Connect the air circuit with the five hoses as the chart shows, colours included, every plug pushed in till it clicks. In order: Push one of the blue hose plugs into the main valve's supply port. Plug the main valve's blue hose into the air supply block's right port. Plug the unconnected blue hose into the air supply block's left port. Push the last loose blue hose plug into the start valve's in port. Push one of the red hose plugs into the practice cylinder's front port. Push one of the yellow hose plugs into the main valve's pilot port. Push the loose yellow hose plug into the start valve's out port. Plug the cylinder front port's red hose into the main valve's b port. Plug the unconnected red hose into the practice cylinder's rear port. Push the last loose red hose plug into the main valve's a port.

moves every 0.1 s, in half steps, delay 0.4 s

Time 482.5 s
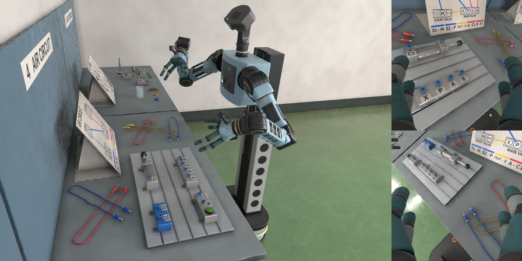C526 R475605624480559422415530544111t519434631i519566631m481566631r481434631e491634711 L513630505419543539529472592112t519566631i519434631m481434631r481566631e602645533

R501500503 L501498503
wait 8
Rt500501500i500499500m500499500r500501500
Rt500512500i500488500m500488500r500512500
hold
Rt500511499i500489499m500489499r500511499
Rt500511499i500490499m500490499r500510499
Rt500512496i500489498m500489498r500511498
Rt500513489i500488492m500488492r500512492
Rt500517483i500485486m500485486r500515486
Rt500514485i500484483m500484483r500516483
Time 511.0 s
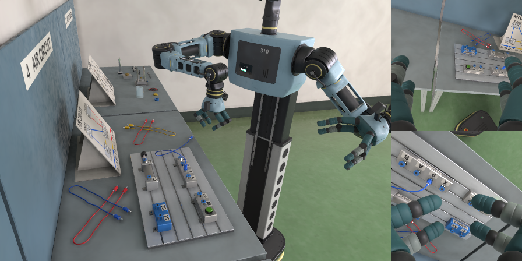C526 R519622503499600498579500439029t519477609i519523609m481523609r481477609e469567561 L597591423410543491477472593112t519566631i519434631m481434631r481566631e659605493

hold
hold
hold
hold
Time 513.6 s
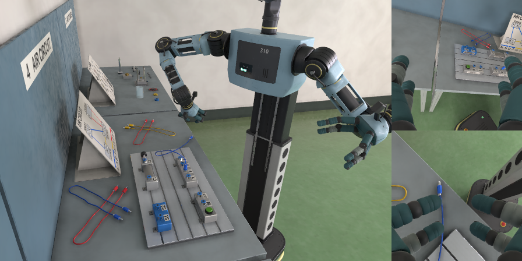C526 R503654591530575559589499455029t519477609i519523609m481523609r481477609e467573620 L597590423410543491477472593112t519566631i519434631m481434631r481566631e659605492

R497552514518492494500
hold
hold
hold
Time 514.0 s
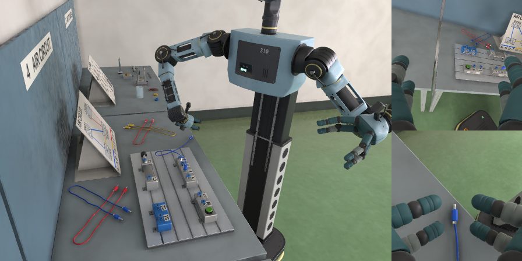C526 R500671604533555576592499461029t519477609i519523609m481523609r481477609e468585609 L597590423410544491477472593112t519566631i519434631m481434631r481566631e659605492

R500500502
R500500502500500500500
hold
hold
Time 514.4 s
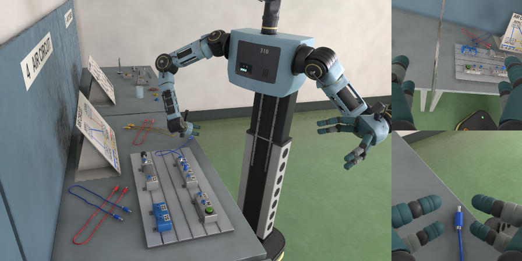C526 R500675605532550580593499464029t519477609i519523609m481523609r481477609e468588606 L597590423410544491477472593112t519566631i519434631m481434631r481566631e659605492

R508514512500504500500t500501500i500498499m500498499r500502499
R514528520502508502500t500504498i500494497m500494497r500506497
R515544524502510502500t500501500i500498499m500498499r500503499e508518492
R514548522t500504498i500494497m500494497r500506497
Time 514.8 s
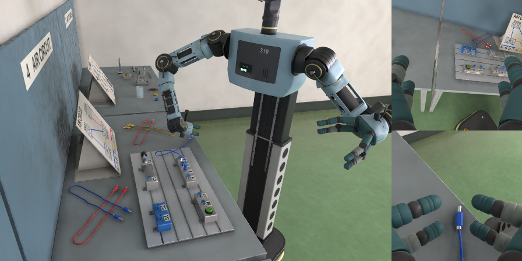C526 R500675605532551580593499464029t519477609i519523609m481523609r481477609e468588606 L597591423410544491477472593112t519566631i519434631m481434631r481566631e659605492

R509544516t500501500i500499500m500499500r500501500
R506536510t500503499i500496499m500496499r500504499
R503522505t500499501i500503502m500502502r500497502
Rr500497502
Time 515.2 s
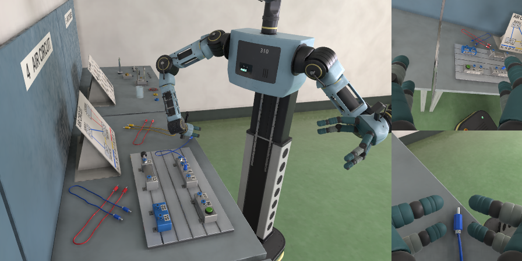C526 R501679607534550580592500460023t519479608i519519607m481520608r481481608e469590606 L597590423410544491477472593112t519566631i519434631m481434631r481566631e659605492

Rt500498502i500503502m500503502
Rt500504501i500496501m500497502r500503502
Ri500496501
Rt500505500i500496500m500496501r500504501
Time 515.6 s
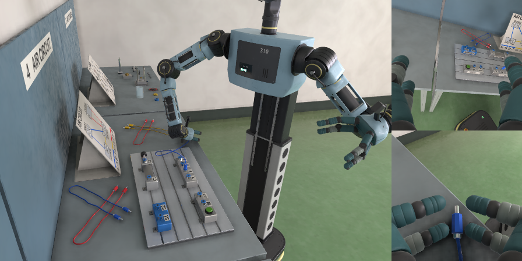C526 R502686609535550579591500459020t519481608i519518607m481517607r481483607e471593604 L597591423410544491477472593112t519566631i519434631m481434631r481566631e659605492

Rt500505500i500495500m500496500r500505500
Rt500505500i500495500m500495500r500505500
Rt500505500i500495500r500505500
Rt500505500i500495500m500501500r500499500
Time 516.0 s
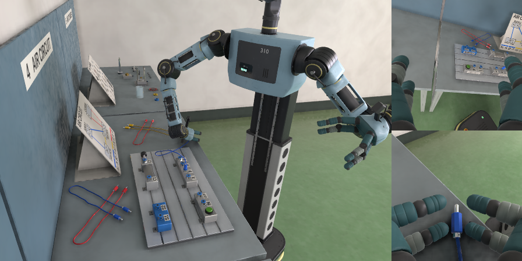C526 R502686609535550579591500459016t519484609i519516609m481516609r481484609e471593604 L597591423410543491477472593112t519566631i519434631m481434631r481566631e659605492

Rt500505500i500495500m500501500r500499500
Rt500505500i500495500
Ri500495500
Rt500501499i500498498m500497499r500503499
